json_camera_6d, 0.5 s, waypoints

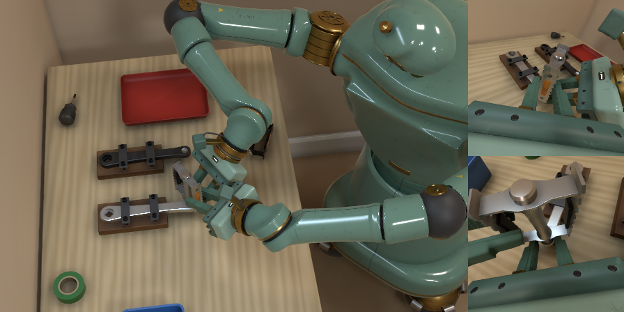R -82 89 1627, -55 77 34, -61 -64 46, 27. L -73 83 1562, -72 -23 65, 61 -65 45, 23. Camera 2216, -2 -58 -81
{"right": {"position": [-0.082, 0.089, 1.627], "rotation": [-0.572, -0.043, -0.819, -0.612, -0.643, 0.461], "gripper": 0.027}, "left": {"position": [-0.073, 0.083, 1.562], "rotation": [-0.320, -0.722, -0.613, 0.611, -0.652, 0.448], "gripper": 0.023}}

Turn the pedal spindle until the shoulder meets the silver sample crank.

{"right": {"position": [-0.090, 0.084, 1.631], "rotation": [-0.116, 0.178, -0.977, -0.990, -0.104, 0.098], "gripper": 0.027}, "left": {"position": [-0.058, 0.060, 1.573], "rotation": [-0.377, -0.640, -0.670, 0.355, -0.768, 0.534], "gripper": 0.020}}
